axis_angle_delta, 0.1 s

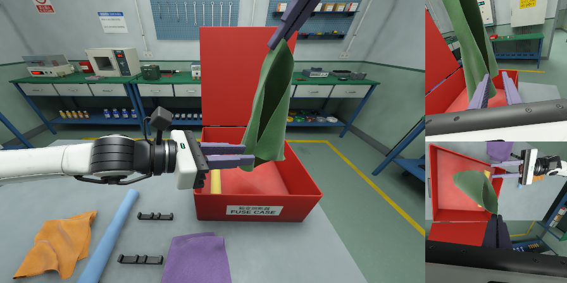R 512 -131 1308, 16 43 -89, -12 90 42, 2. L 415 -75 1090, 32 -91 -26, -94 -34 0, 29. Base. Head 0 36. Camera 157 0 1317, 81 0 -59, 0 -100 0

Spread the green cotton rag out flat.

right position: 0.0 0.0 0.0; rotation: 0.17 -0.35 0.92 0.1; gripper: 0.0
head: 0.0 0.1
